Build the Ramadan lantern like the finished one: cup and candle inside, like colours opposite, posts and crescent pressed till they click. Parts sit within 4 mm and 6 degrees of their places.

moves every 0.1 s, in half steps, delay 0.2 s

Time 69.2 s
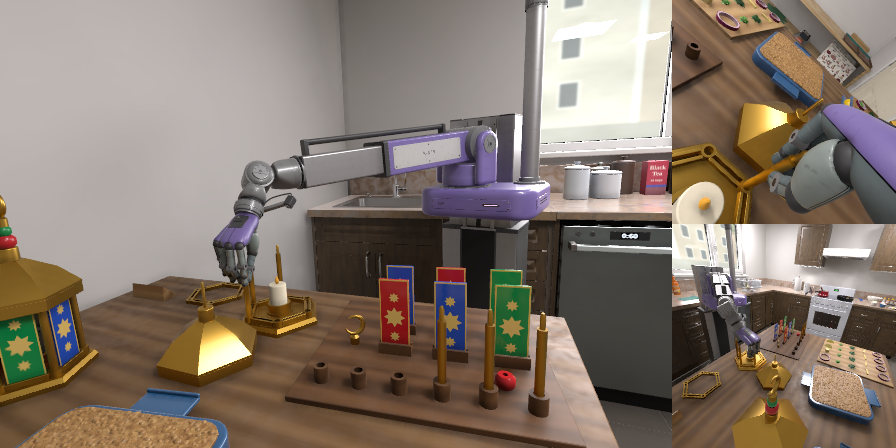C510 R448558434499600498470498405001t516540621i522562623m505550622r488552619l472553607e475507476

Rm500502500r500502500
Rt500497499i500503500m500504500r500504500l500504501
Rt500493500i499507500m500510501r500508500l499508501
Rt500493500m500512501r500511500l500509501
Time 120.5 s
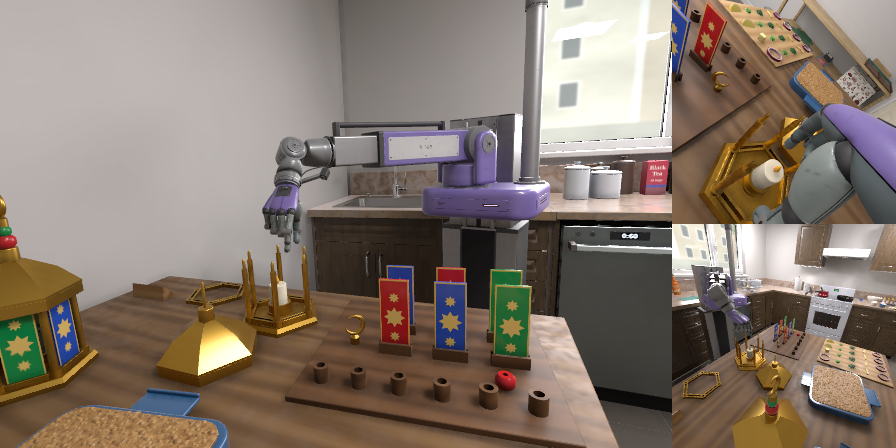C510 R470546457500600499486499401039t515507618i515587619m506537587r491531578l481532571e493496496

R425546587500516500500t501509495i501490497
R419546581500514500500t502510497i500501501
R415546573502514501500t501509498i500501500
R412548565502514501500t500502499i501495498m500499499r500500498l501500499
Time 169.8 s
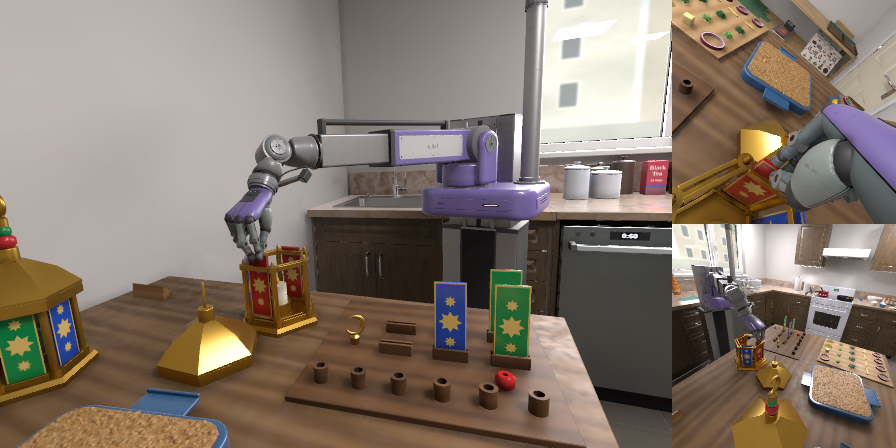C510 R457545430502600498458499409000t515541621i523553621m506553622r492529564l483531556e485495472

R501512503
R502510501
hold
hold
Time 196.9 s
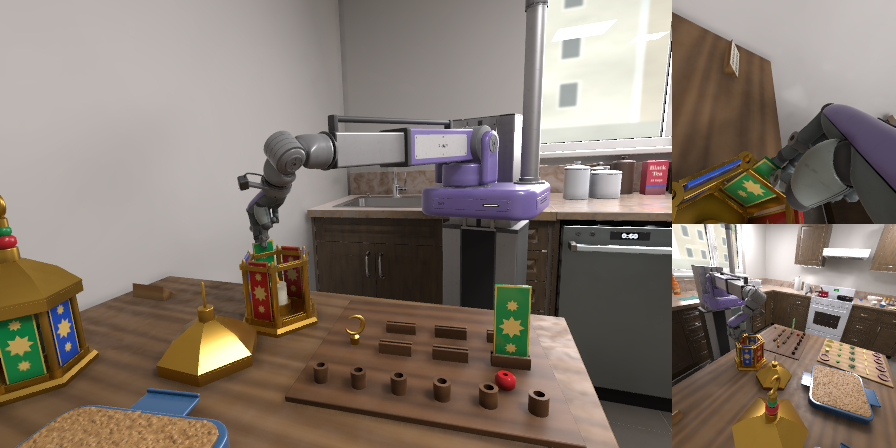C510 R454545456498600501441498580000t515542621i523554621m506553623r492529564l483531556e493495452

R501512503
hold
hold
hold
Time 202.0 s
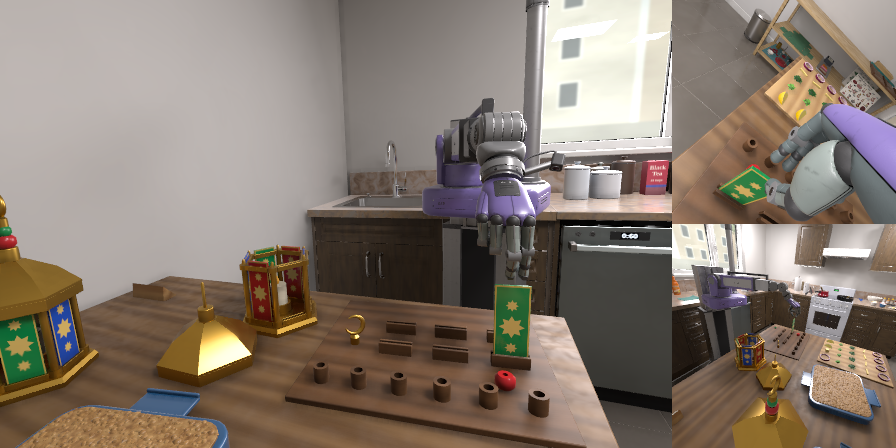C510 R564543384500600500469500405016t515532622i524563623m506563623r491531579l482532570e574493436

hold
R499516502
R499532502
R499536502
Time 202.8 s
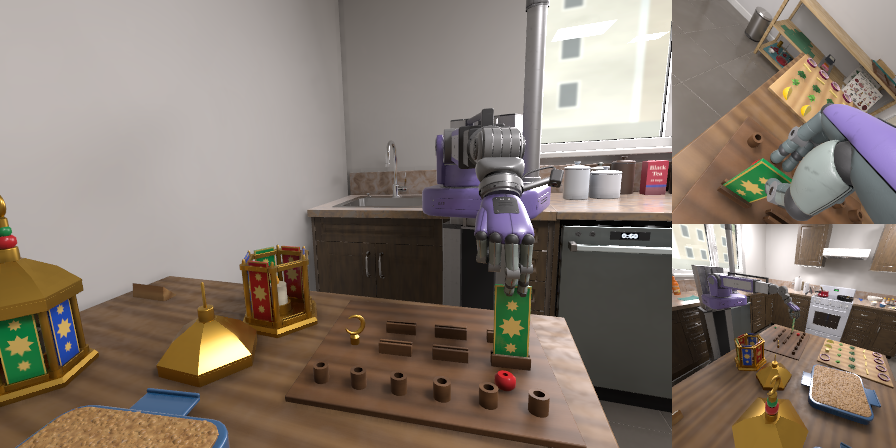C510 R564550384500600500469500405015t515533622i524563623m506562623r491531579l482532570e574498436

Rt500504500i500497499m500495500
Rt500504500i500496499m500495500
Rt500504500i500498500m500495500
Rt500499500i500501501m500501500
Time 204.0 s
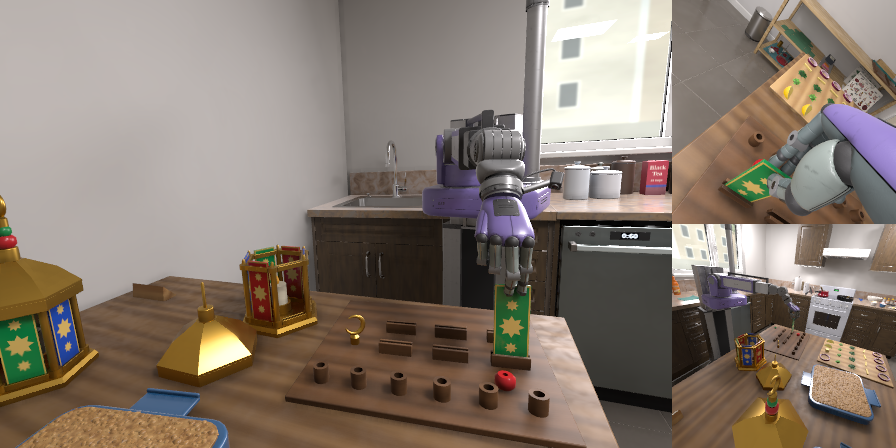C510 R564550384500600500469500405003t515537622i524554621m506556622r491531579l482532570e574499436

Rt509545462i494472485m496475483r500499496l502499496
Rm496475483r500499496l502499496
Rt510545463r500499496l502500496
Rm497474483r500499496l501499496
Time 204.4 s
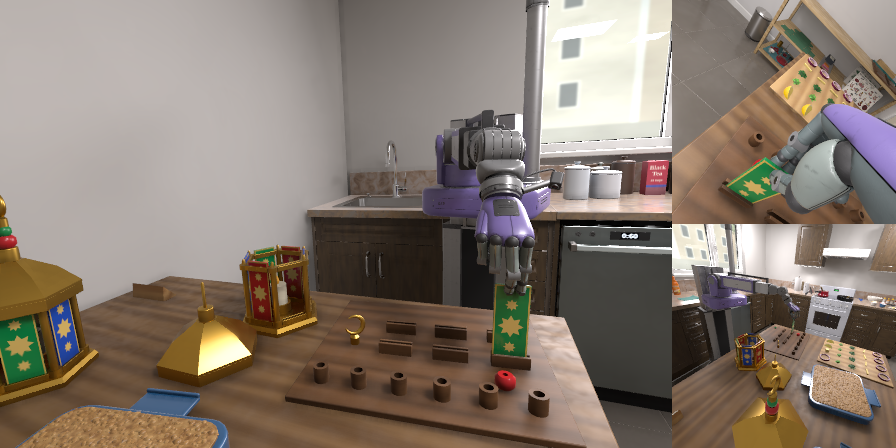C510 R564550384500600500469500405000t515542620i523554621m507554621r491530575l483531566e574499436

Rr500499496l501499496
R499494502r500499496l500500497
R499486502r500499496l500500498
R499472502r500499496l500500498
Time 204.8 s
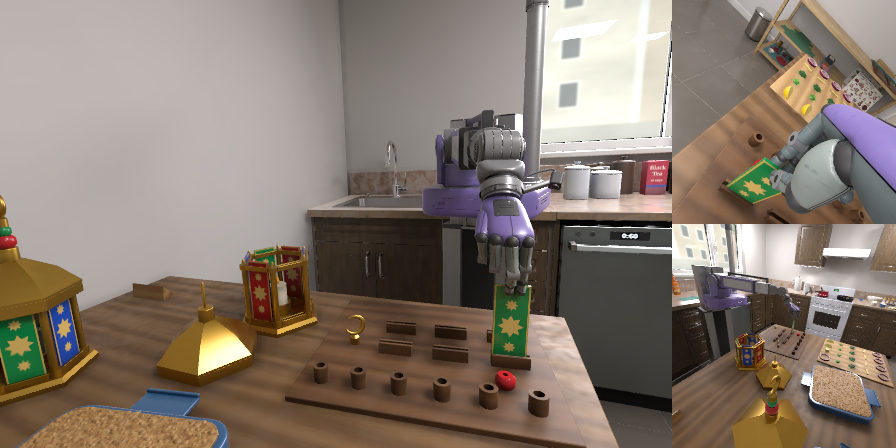C510 R564550384500600500469500405000t515542620i523554621m506554622r492529570l484530560e574499436

R497458503
R486446510500508500500r500500497l500501499
R470442517500518500500
R446442531500538500500
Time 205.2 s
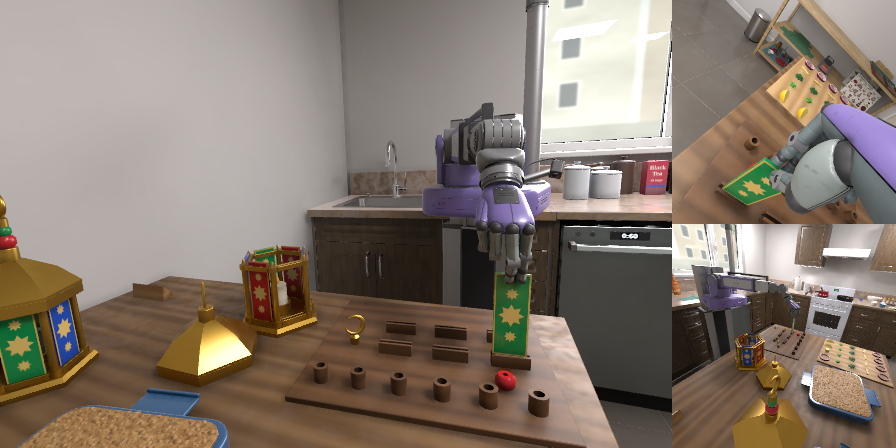C510 R563544384500600500469500405000t515542621i523554621m506554622r492528567l483530558e574495436

R422446544500554500500m497475482r500501497l501500500
R408452551500564500500
R404456552500566500500
R404460552502568501500
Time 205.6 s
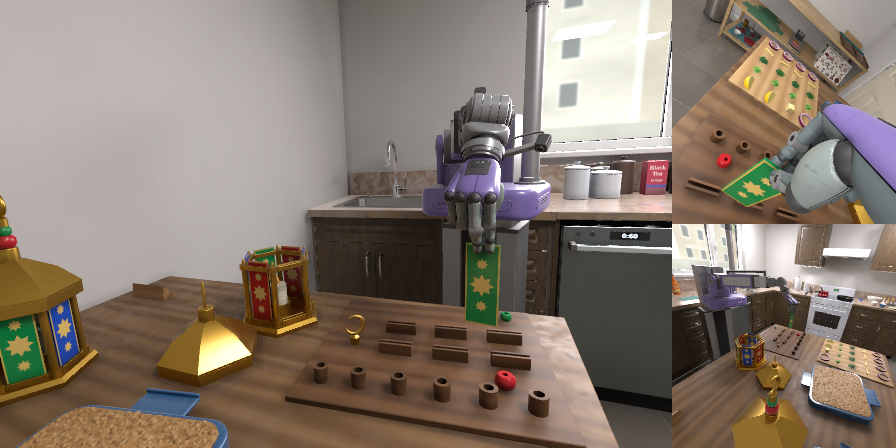C510 R552534390501600500444500417000t515542621i523554621m506554622r492528565l483531557e571487439

R405462550501566503500
R402464551501568503500
R401466553501568503500
R404468552502566501500
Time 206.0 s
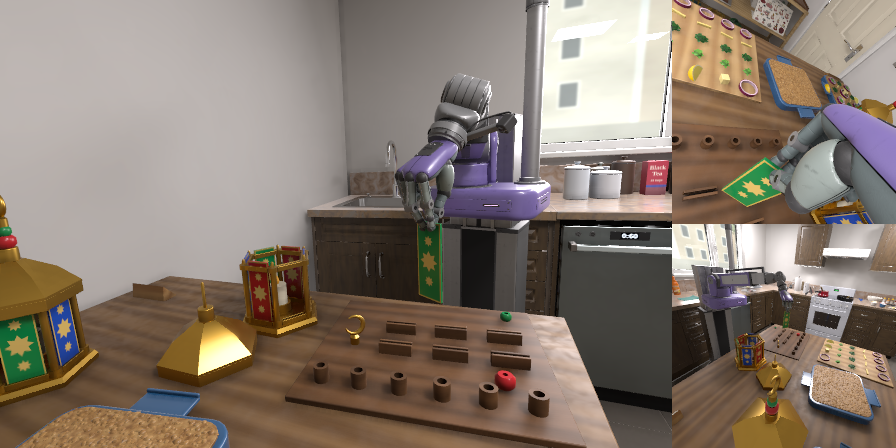C510 R533526399501600500414500449000t515542621i523554621m506554622r492529565l483531556e564480441

R404470552502566501500
R404470552500568500500
R404470552501568503500
R404470552502568501500
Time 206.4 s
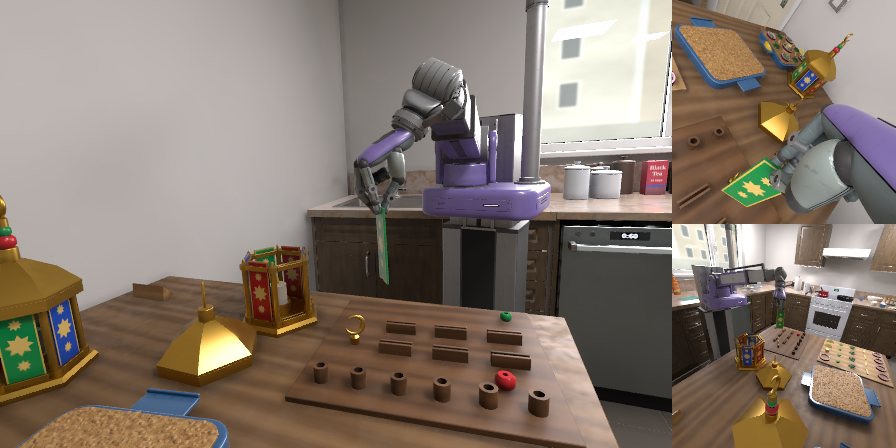C510 R514520409501600500400501492000t515542621i523554621m506554622r492529565l483531556e553475438

R402472551502566501500
R402476551502566501500
R401476553502568501500
R404478552502566501500t509544464m497474482
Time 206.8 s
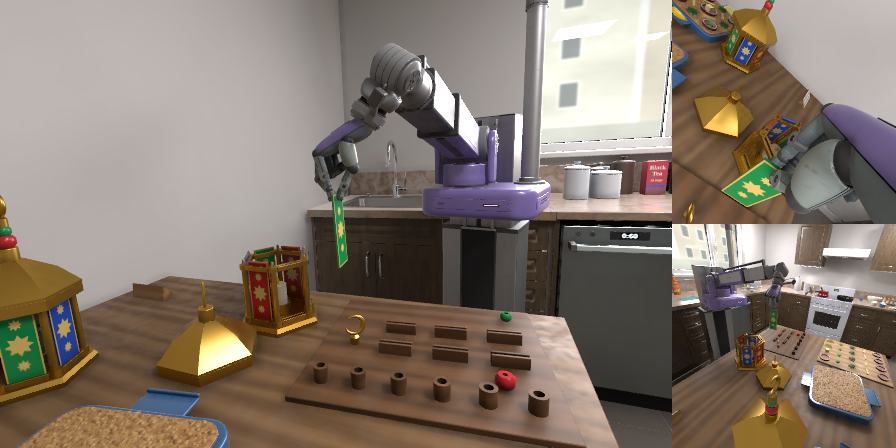C510 R496515419500600500407501536000t515542621i523554621m506554622r492529565l483531556e538470434

R406480551500564500500
R422490544500556500500
R441496533502542501500
R468500518502524501500
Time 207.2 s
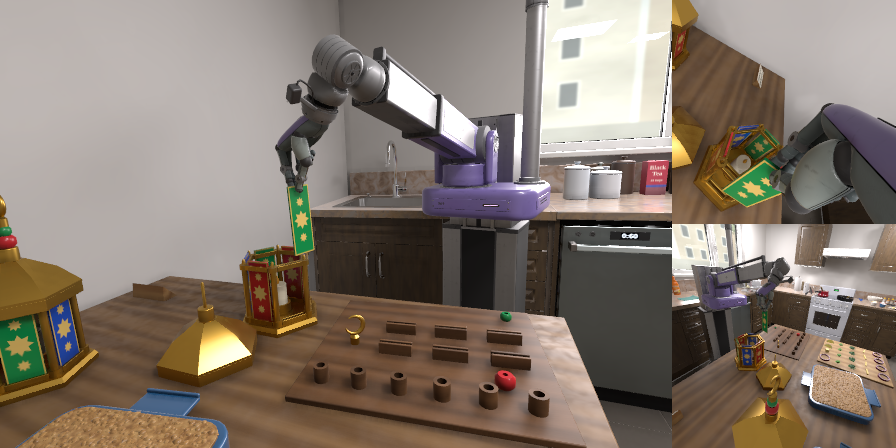C510 R477511428500600499431501573000t515541621i523554621m506554622r492529565l483531556e516466431

hold
hold
hold
R501498503
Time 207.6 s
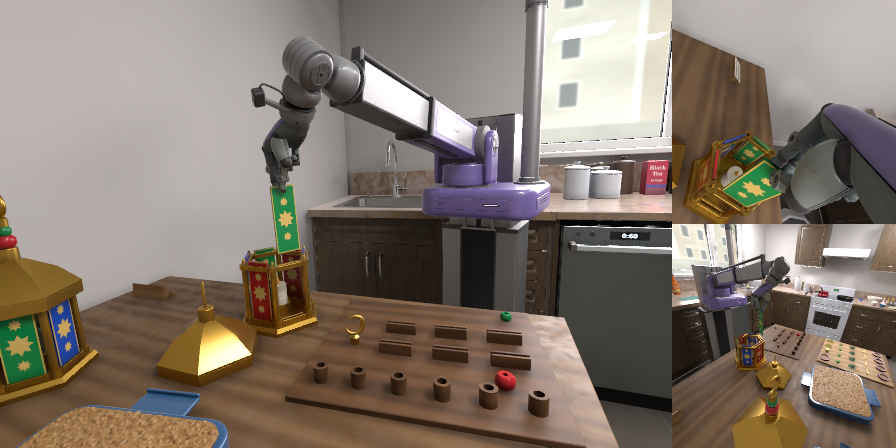C510 R471511431500600500443500582000t515541621i523554621m506554622r492529565l483531556e506465430

hold
R503498503
hold
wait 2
R499508502501500503500
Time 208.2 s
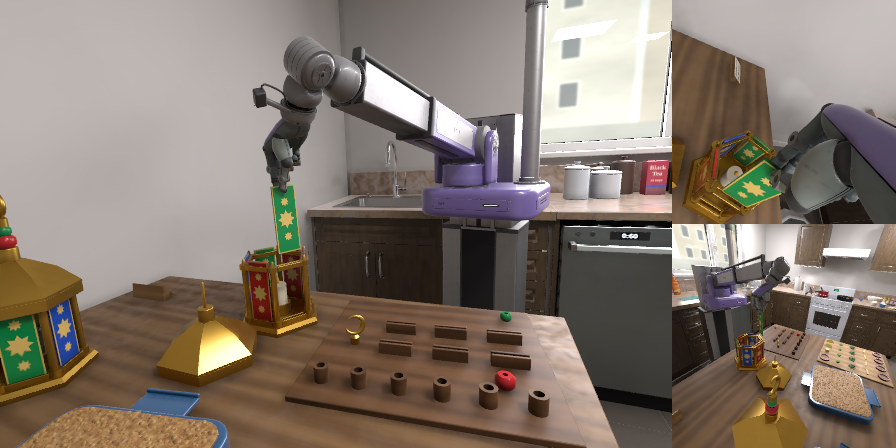C510 R472511431500600500443500582000t515541621i523554621m506554622r492529565l483531556e506466430

R499518502
R499526502500500504500
R499522502500500504500
R501514503501500503500
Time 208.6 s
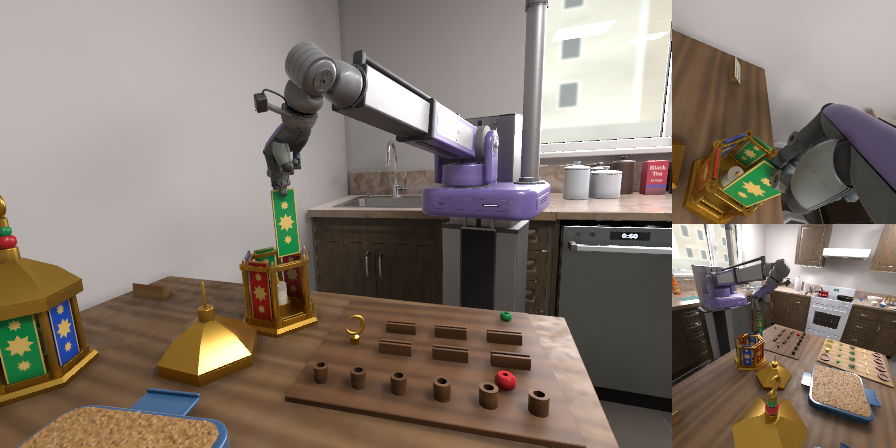C510 R472514431499600501443499582000t515541621i523554621m506554622r492529565l483531556e506467429

hold
hold
hold
R499498502
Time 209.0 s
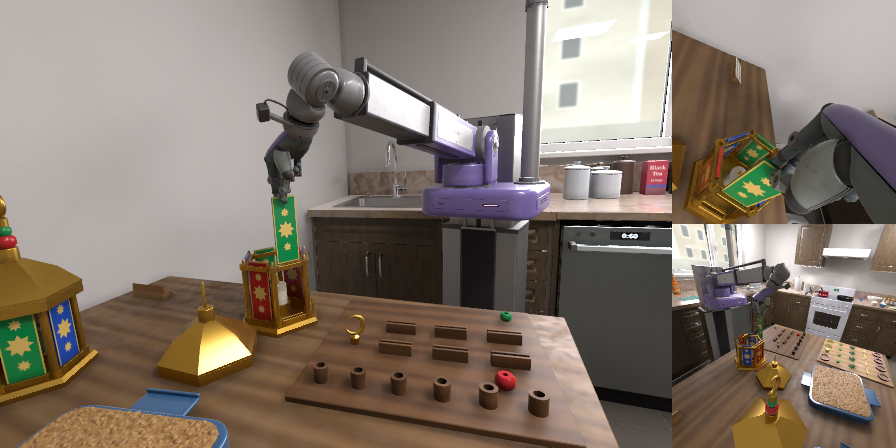C510 R471516431497600501443497582000t515541621i523554621m506554622r492529565l483531556e507471429

R499500502
R499502502
R501504503
R501506503t508544465m497474481
R501508503
hold
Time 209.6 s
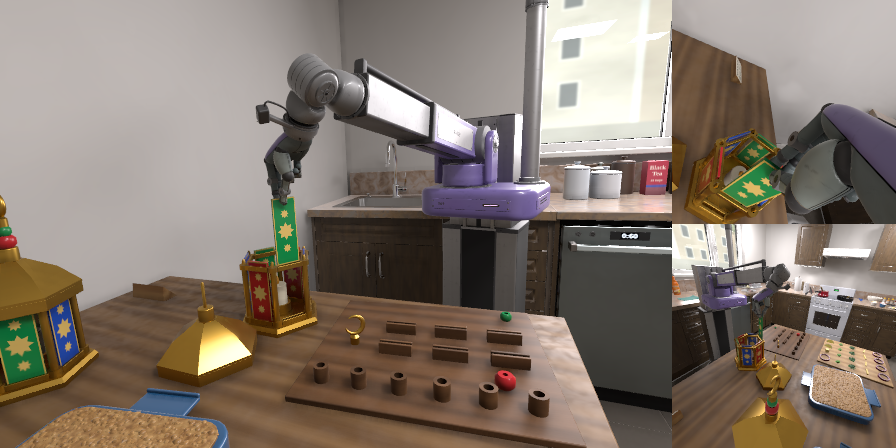C510 R471517431497600501443497582000t515541621i523554621m506554622r492529565l483531556e507471429

hold
hold
R500516504
R500538504
R499564502
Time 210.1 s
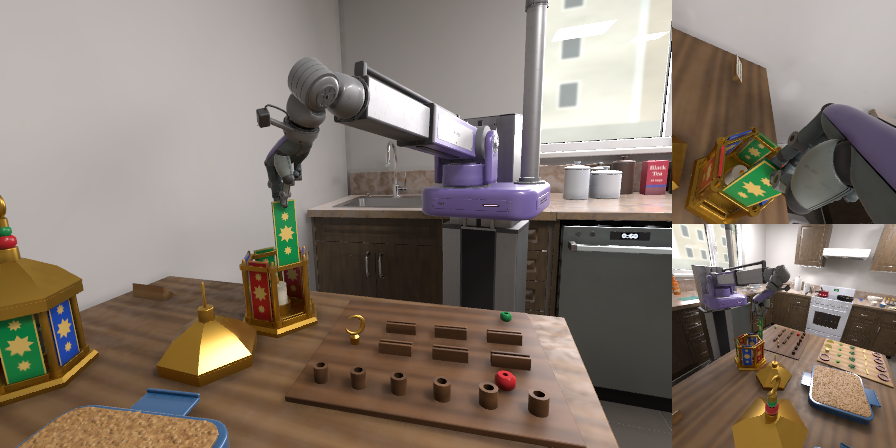C510 R471518431497600501443497582000t515541621i523554621m506554622r492529565l483531556e507473429

R499576502
R499582502
R501580503
R501566503
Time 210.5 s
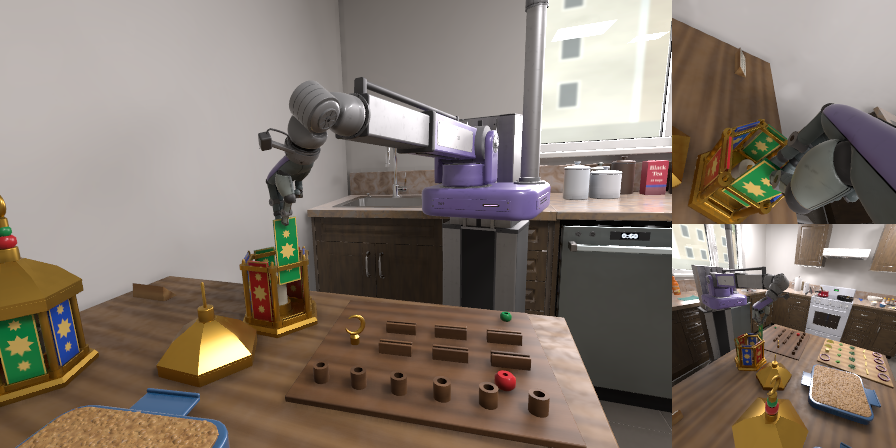C510 R471529431497600501443497582000t515541621i523554621m506554622r492529565l483531556e507482429

R501548503
R501524503
hold
R501498503
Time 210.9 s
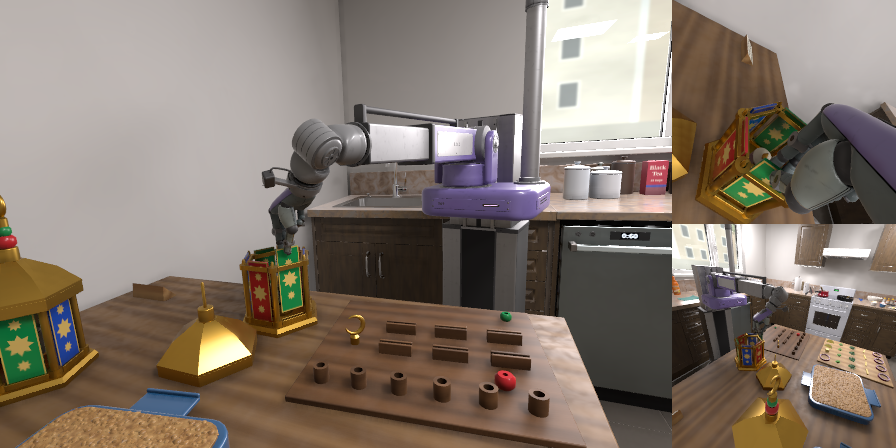C510 R471543431497600501443497582000t515541621i523553621m506554622r492529565l483531556e507494429

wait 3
R501500503
R501506503
R501512503
R499510502
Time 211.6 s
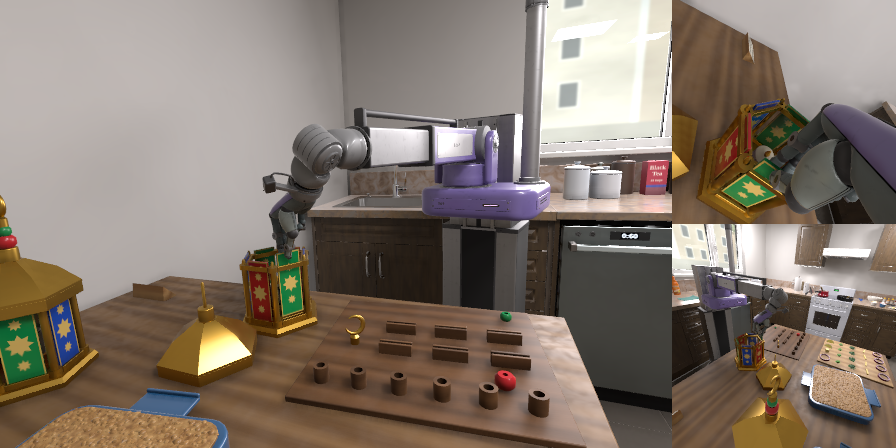C510 R471545431497600501443497582000t515541621i523553621m506554622r492529565l483531556e507495429

hold
Rt508544466m497473480
R500498504
hold
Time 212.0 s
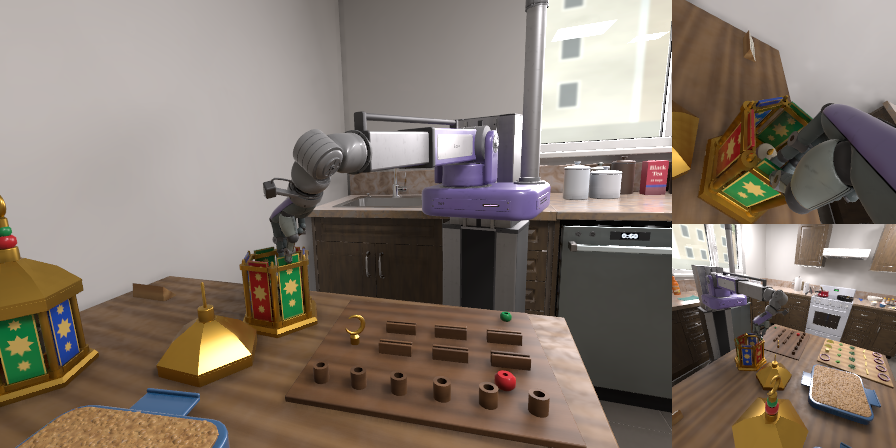C510 R471547431497600501443497582000t515541621i523553621m506554622r492529565l483531556e507497429

hold
Rt505536477i495479490m498479486
Rt501514494i499493497m499492496r500500499
Rt500499500i500501500m500501500r500500501l500500501
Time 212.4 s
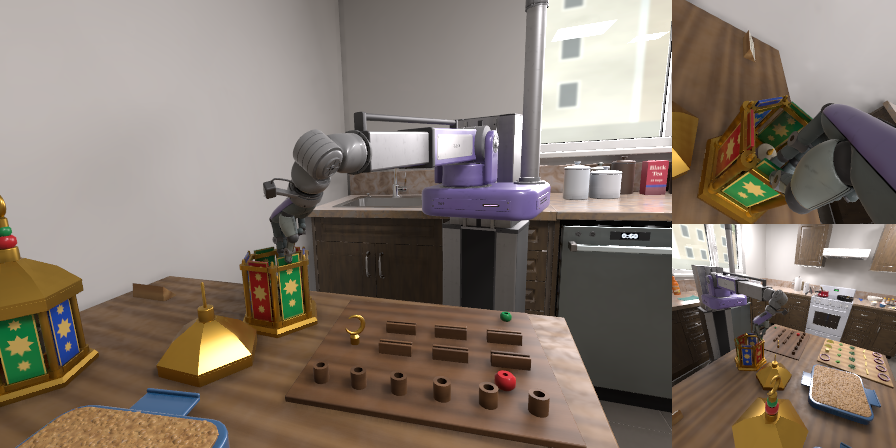C510 R471547431497600501443497582000t515541621i523553621m506553622r492529565l483531556e507497430

Rr499500500l499500500
Rt500500499i499501500r500500499l500500499
Rt500500499m500500499r500500499l501500500
Rt500498500i500502501m500503500l501500500
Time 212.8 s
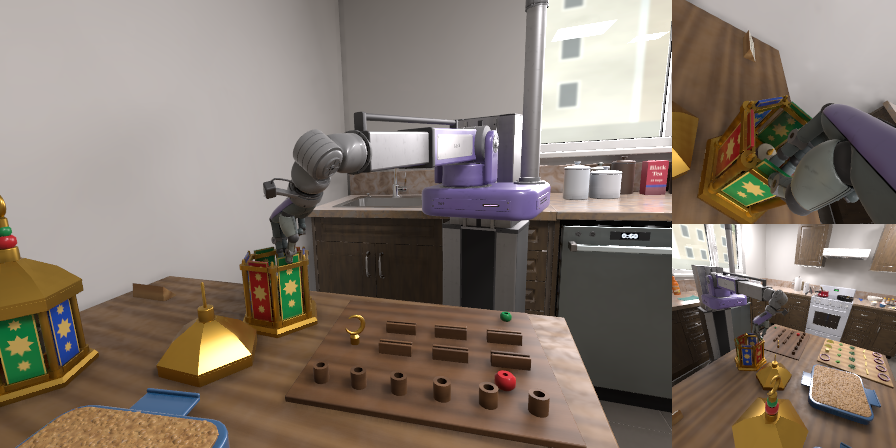C510 R471547431497600501443497582002t515539621i524555621m506556622r492529565l483531556e507497429

Rt500494500i500507502m500508500r500500503l500500502
Rt500493501m500508501r500499505l499500509
Rt500496501i500504501m500505501r499502509l499500507
Rm500501500l500501509
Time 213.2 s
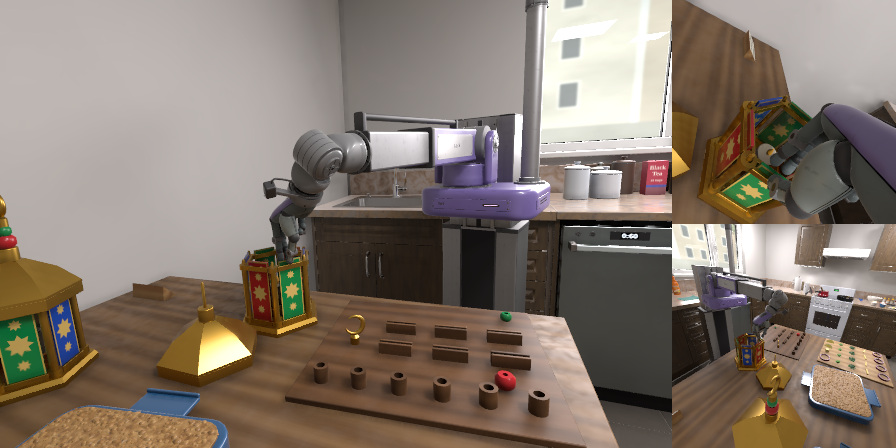C510 R471547431497600501443497582011t515535621i523560622m506561622r492528567l483531557e507497429

Rm500499500r500501504
Rr500501503l500501502
Rr500501503l500501502
Rl500501502
Rl500501504
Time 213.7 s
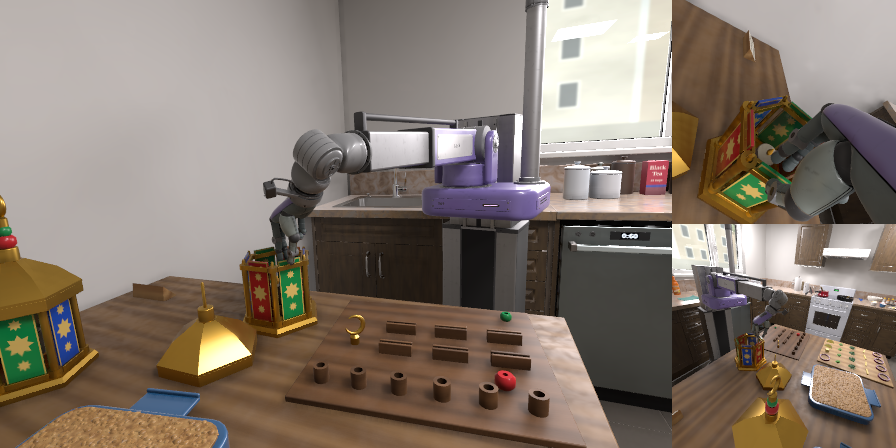C510 R471547431497600501443497582015t514532622i523562623m506563623r492531576l482532567e507497429

R496490499500496500500t501497500i500504500m500504500
R489474494500490500500t501493500i500507500m500507500
R475466482500476500500t500490500i500510500m500510500
R452470467500458500500t500490500i500510500m500510500
R436478455498442499500i500507499
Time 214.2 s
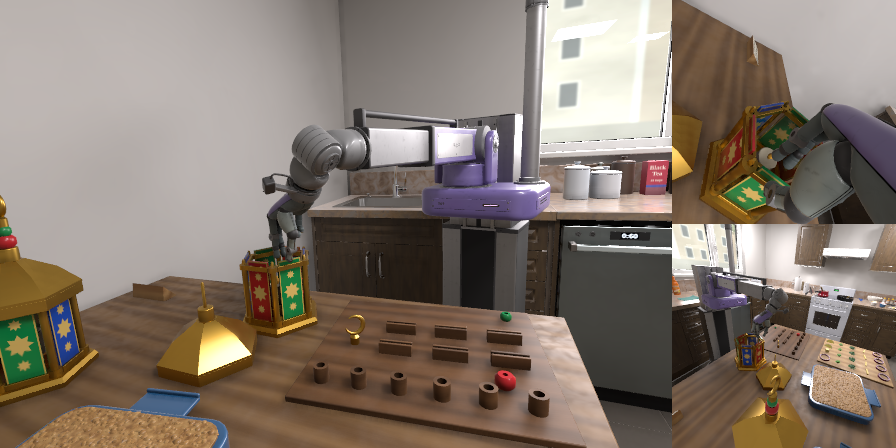C510 R470544430497600501439497579025t515527622i523568624m506568623r492531579l482532570e507495429

R427484449499434497500
R427490449498432499500
R426494451498432499500
R427498449498432499500
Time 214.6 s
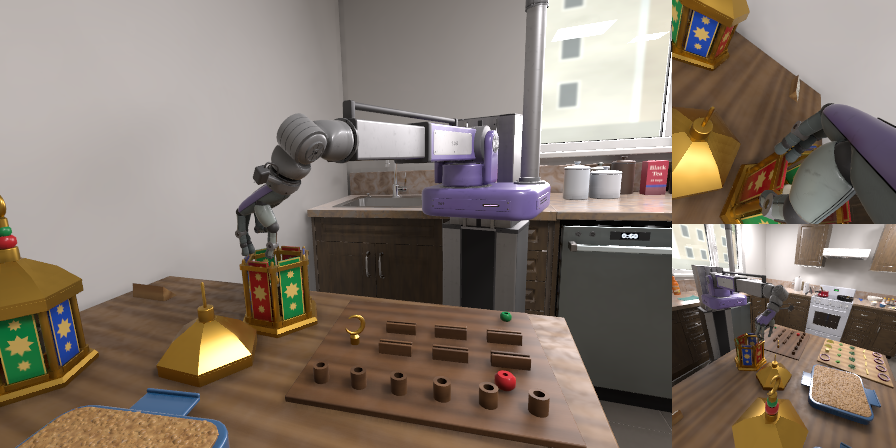C510 R458540421499600501414499551041t515520622i523576623m506576623r492531579l482532570e501491429

R427502449498432499500
R432508453498438499500
R445514465499450502500
R464514476497466501500
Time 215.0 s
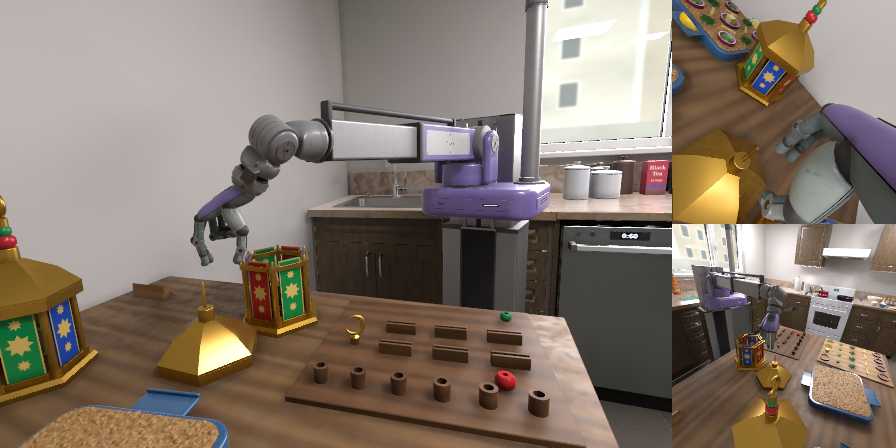C510 R444540410500600500400500508042t515519622i523576623m506576623r492531579l482532570e490491430

R485508490497482501500
hold
hold
R499516504
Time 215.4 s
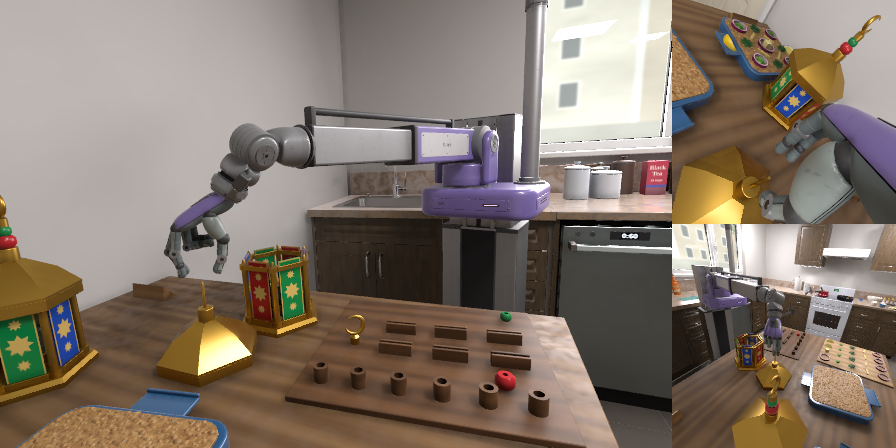C510 R437543406500600500401500487042t515519622i523576623m506576623r492531579l482532570e482493431

R499536504
R499558504
R499568502
R501568503
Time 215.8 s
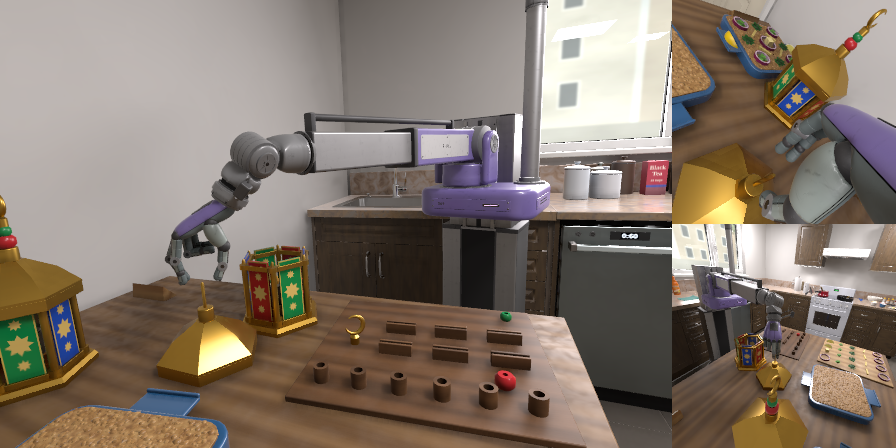C510 R437547406500600500401500487042t515519622i523576623m506576623r492531579l482532570e482496431

R501558503
R501542503
R499530502
R500514500
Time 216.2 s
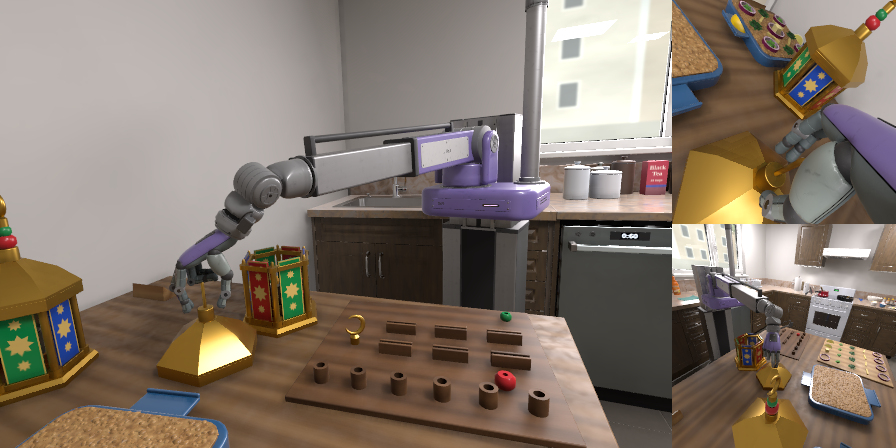C510 R437560406500600500401500487042t515519622i523576623m506576623r492531579l482532570e482507431

R502504501
hold
R501498503t500503500i500499500m500499500
Rt500506500i500496500m500495500
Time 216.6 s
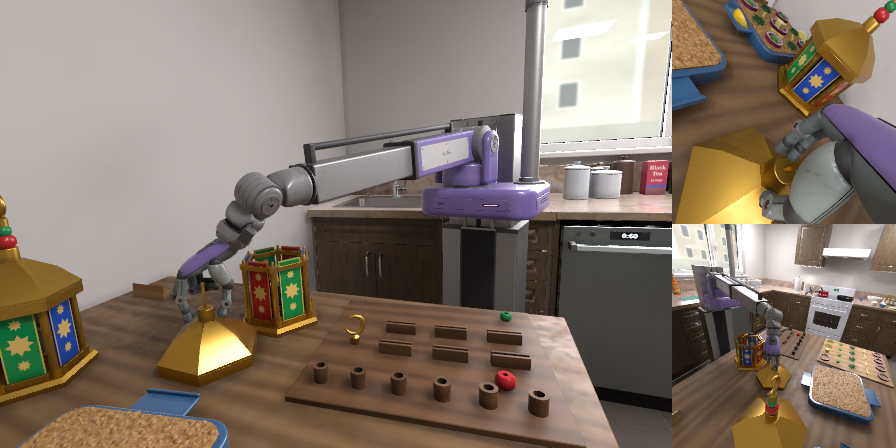C510 R437563406500600500401500488042t515519622i523576623m506576623r492531579l482532570e482511431

hold
Rt500505500i500497500m500495500
Rt500504500i500497500m500496500
Rt500504500m500496500
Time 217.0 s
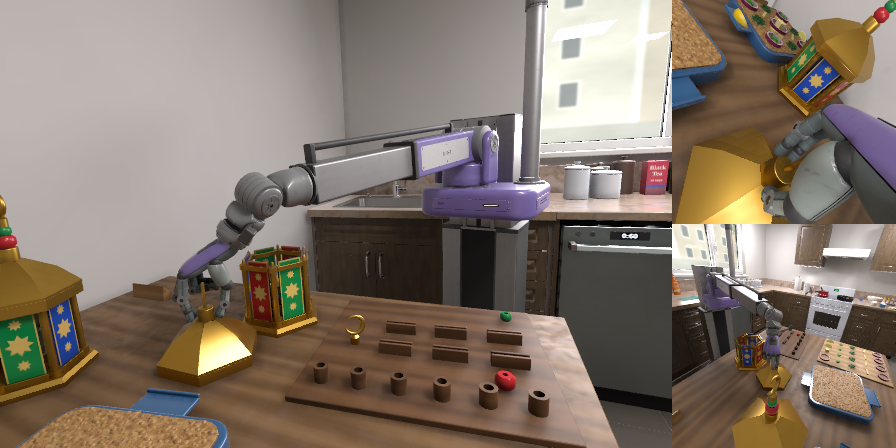C510 R437563406500600500401500488032t515525622i523573623m506572623r492531579l482532570e482511431

Rt500504500i501497500m500496500
Rt500499500i501497500m500496500
Ri500497500m500496500
Ri500497500m500501500
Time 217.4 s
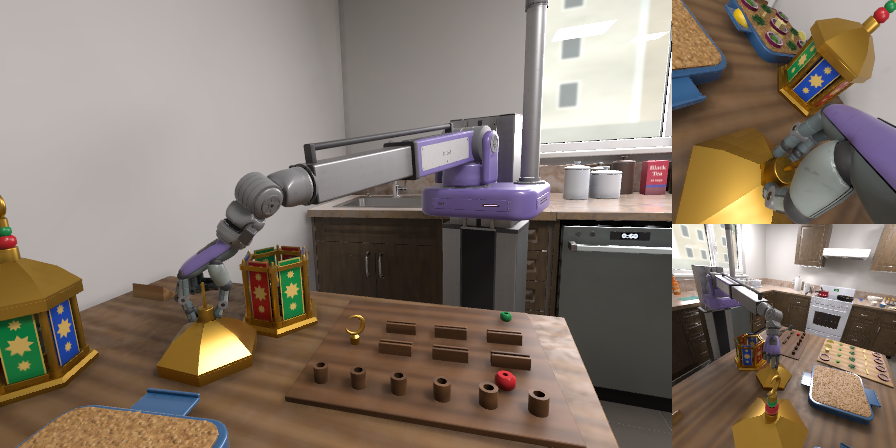C510 R437563406500600500401500488025t515528622i524569623m506567623r492531579l482532570e482511431

Ri500497500m500501500
Ri500497500
Ri500497500
Ri500496500
Rt500504499i499500500m500498500
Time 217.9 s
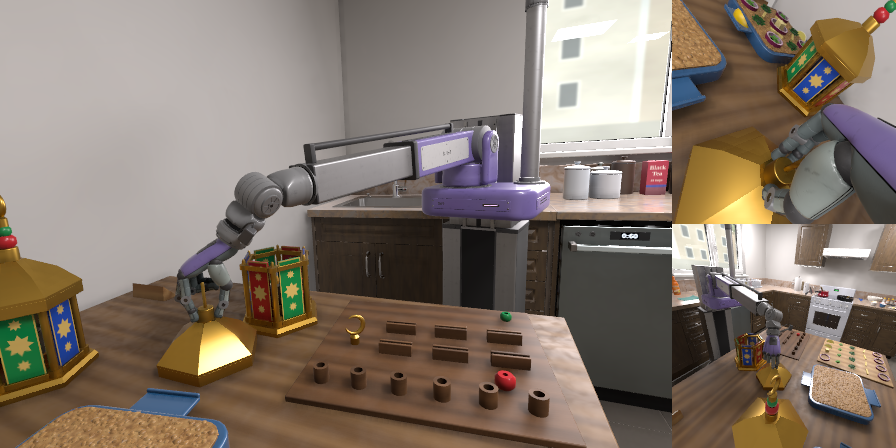C510 R437563406500600500401500488025t515526622i524565623m506567623r492531579l482532570e482511431

Rt501509498i499498500m500496499r500499497l500500498
Rt501510498r500499496l501499496
Rt501509498i500496499m500496499r500499496
Rt501510497i499495498m500495498r500499496l502499496
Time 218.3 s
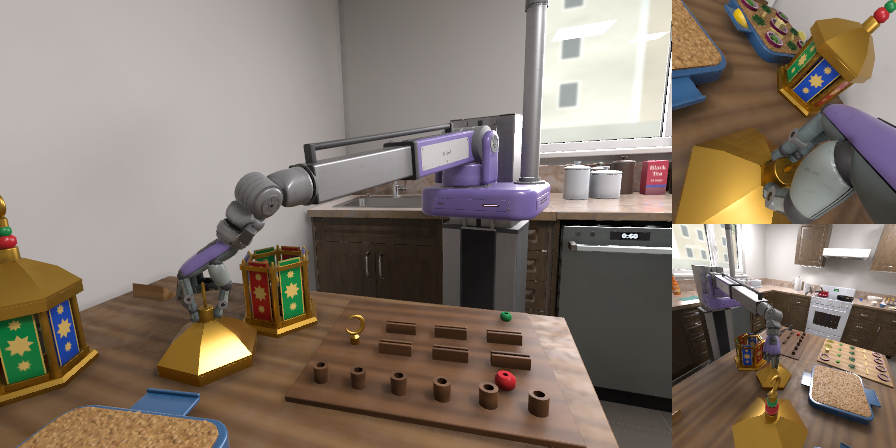C510 R437563406500600500401500488022t515528622i523564623m506566623r492531577l482532569e482511431

Rt501511496i499494498m500494497r500499496l501500496
R499494502r500499496l501500496
R501478503t501513497i499493499m499493498r500499496l501499496
R501458503t501513496r500499496l501500496
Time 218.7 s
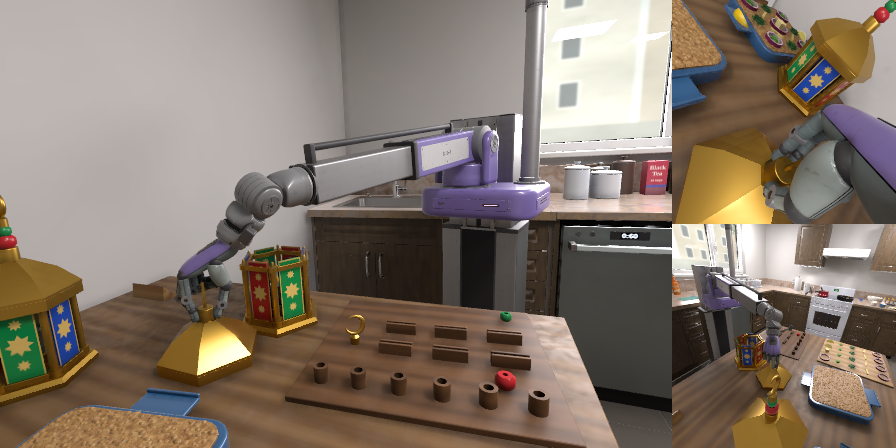C510 R437563406500600500401500488021t515529622i523564622m507565622r492530573l483531563e482511431

R501428503t501515495i499491498m499492497r500499496l500500496
R499404502t501517495i499490498m500491497r500499496
R499384502t501517494r500500496l500500498
R501380503
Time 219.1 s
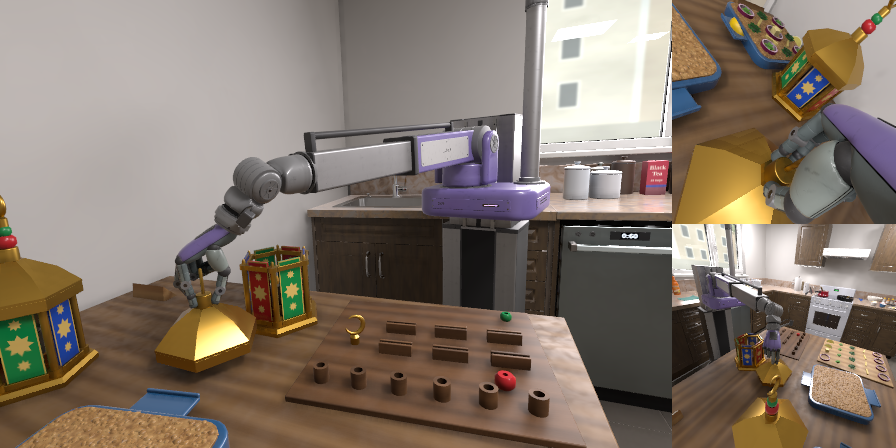C510 R437554406500600500401500488020t515529622i524564623m506565623r492528568l484531558e482505431

R501384503m500491496r500500497
R502396505
R512420519
R528442540500502500500
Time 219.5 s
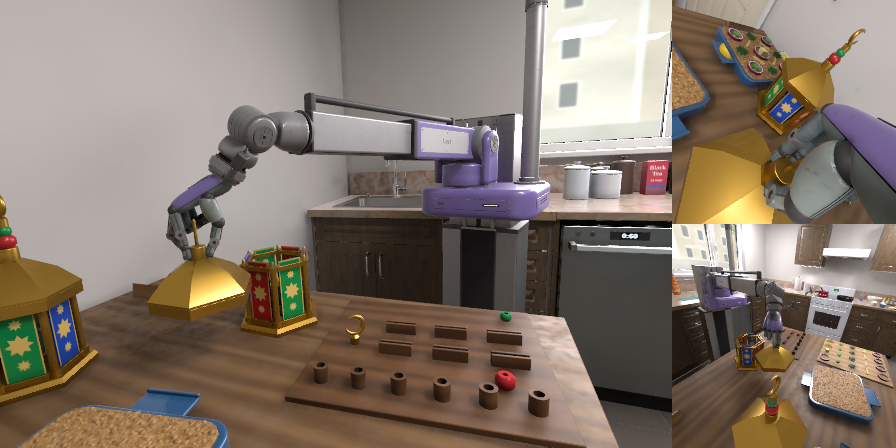C510 R437532406500600500401499488020t515529622i524563623m506565623r492528565l483531556e482486431

R545462568
R560468586500502500500
R567476600501502498500
R570480603501504498500
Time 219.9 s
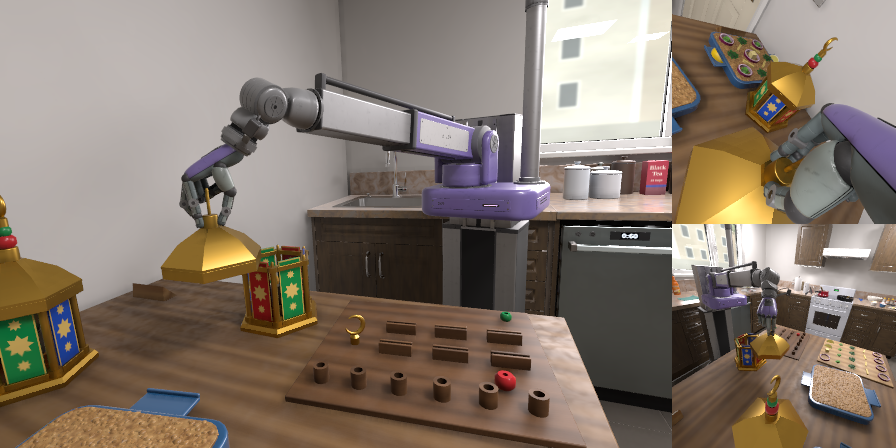C510 R443522415499600499401499489020t515529622i524563623m506565623r492528565l483531556e487475438

R567486602
R563492596502504501500
R551502576
R537510554
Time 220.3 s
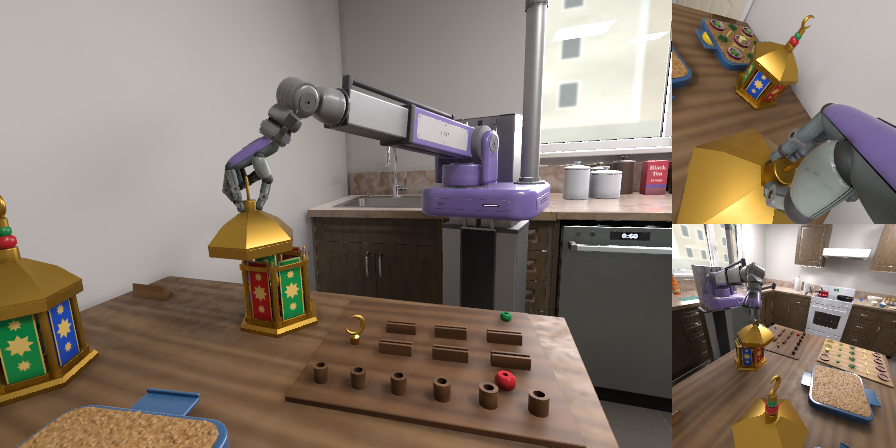C510 R456519434500600499400500490020t515529622i524563623m506565623r492528565l483531556e500473456

R519508530
R508502514
hold
hold
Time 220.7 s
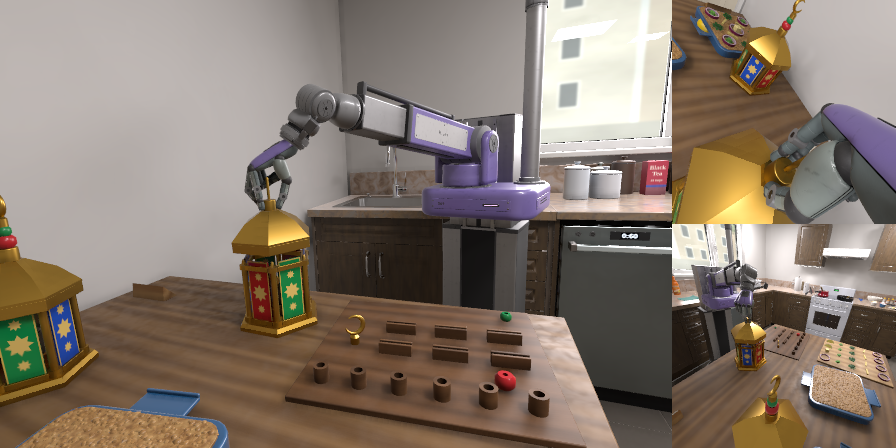C510 R463521444499600500400499491020t515529622i524563623m506565623r492528565l483531556e509475466

hold
R502510501
R503522497
R503528497
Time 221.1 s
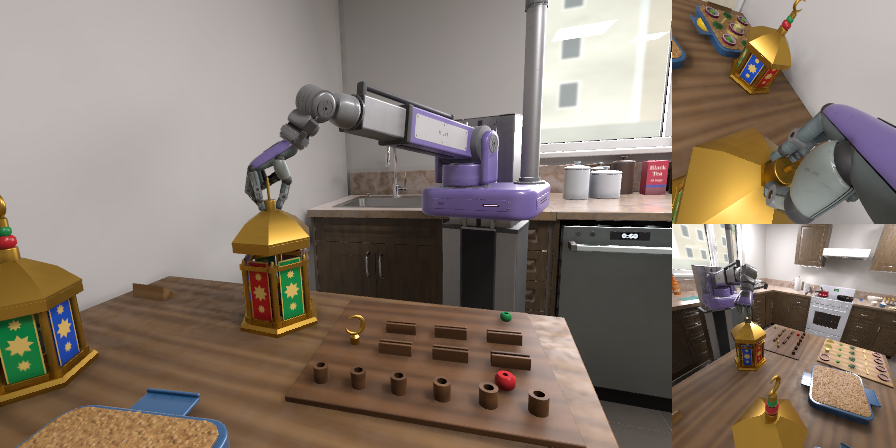C510 R463521444500600500400500491020t515529622i524563623m506565623r492528565l483531556e509475466

R502526501
R501524503
R501520503
R501512503
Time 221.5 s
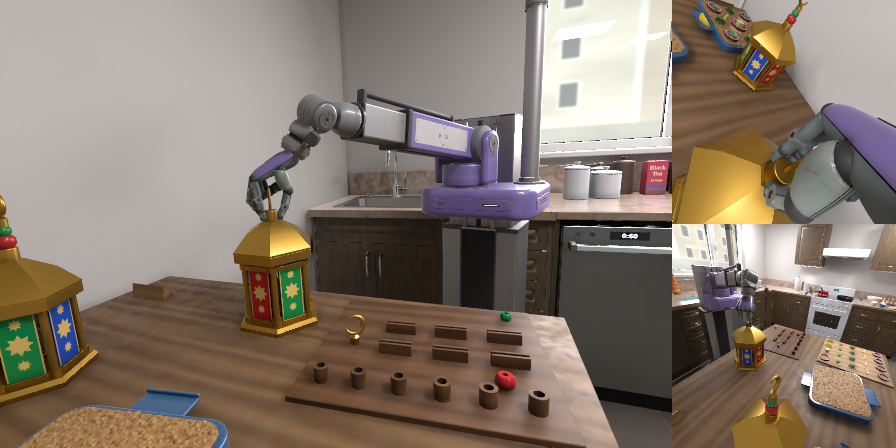C510 R463527443500600500400500491020t515529622i524563623m506565623r492528565l483531556e509479466

hold
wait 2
R501498503t501509497i499496499m500495498
Rt500499500i500499500m501500500r500500499
Ri500501500m500501500r500500501
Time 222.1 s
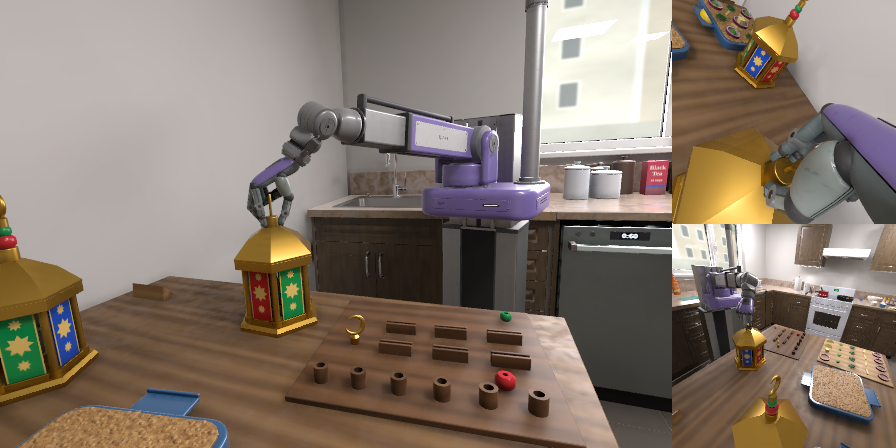C510 R463530443500600500400500491020t515528622i524563623m506565623r492528565l483531556e509482466

Rr499500500
Rt500500499i500501500m499501500r500500499
Rt500499500i500501500m500501500r500500499
Rt500495500i500505500m500505500r501500500
Rt500493500i500510500m500508500r500501505l500500502
R500498500t500493500i500510500m500508500r500501506l499500508
Rt500496500r499503509l499500510
